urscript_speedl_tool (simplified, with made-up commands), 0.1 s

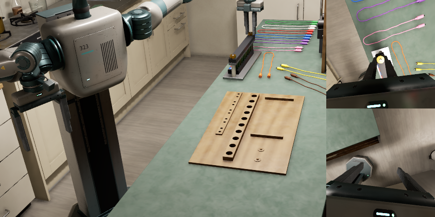R -429 692 1204, 0 100 0, -79 0 -62, 128. L 365 834 2337, 0 100 0, 84 0 -55, 27. Base. Camera 960, -5 47 88, 99 11 0

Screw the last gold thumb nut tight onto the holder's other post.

right: speedl(in_tool([0.000, 0.000, 0.000, 0.00, 0.00, 0.00]), a=5)
right: rq_move(0)
left: speedl(in_tool([0.000, 0.000, 0.000, 0.00, 0.00, 1.76]), a=5)
left: rq_move(255)
set_base([0.000, 0.000, 0.00])
